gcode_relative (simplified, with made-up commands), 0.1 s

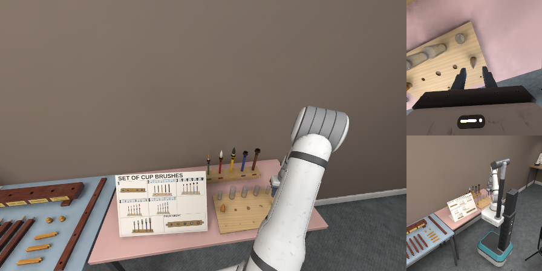R 413 -360 103, -1 1 -100, -38 -93 0, 38. Base. Camera 10 131 819, 81 -18 -56, -22 -98 0

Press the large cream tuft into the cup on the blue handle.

G91 G1 X0.2 Y0.1 Z-11.7
